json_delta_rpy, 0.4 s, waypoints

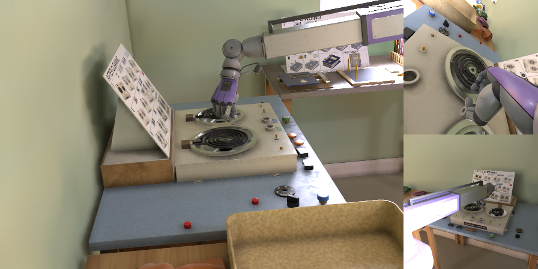R 821 48 95, 1 -9 -100, 29 95 -9, 4, tips 18 31 104, 18 64 105, 6 35 86, -9 31 77, -18 31 69. Base. Camera 744 1480 662, 11 -91 -39, -99 -9 -8

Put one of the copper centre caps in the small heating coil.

{"arm": {"position": {"x": 4.9, "y": 1.5, "z": -0.3}, "rotation": {"roll": -0.3, "pitch": -0.8, "yaw": -0.5}, "grip": 0.02, "thumb": {"thumb_x": 0.0, "thumb_y": 3.5, "thumb_z": 0.0}, "index": {"index_x": 0.5, "index_y": -2.9, "index_z": 0.0}, "middle": {"middle_x": -0.2, "middle_y": 0.5, "middle_z": 0.7}, "ring": {"ring_x": 0.0, "ring_y": -0.2, "ring_z": 0.4}, "little": {"little_x": 0.0, "little_y": 1.0, "little_z": 1.5}}}
